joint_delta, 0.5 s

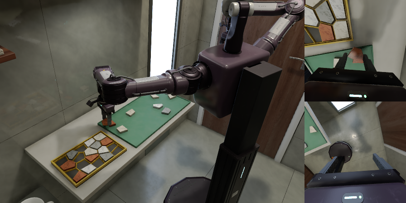R joints 8 133 6 123 -75 43 128, 355 -365 314, 0 0 -100, 0 -100 0, 110. L joints 98 79 -111 98 -76 -1 20, 416 448 64, 0 0 -100, 100 3 0, 49. Torso joints 752. Base. Camera -572 862 908, 67 -48 -56, -56 -82 3

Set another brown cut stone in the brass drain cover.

R499500500500500500500500 L471568538447488505824492 B500500500
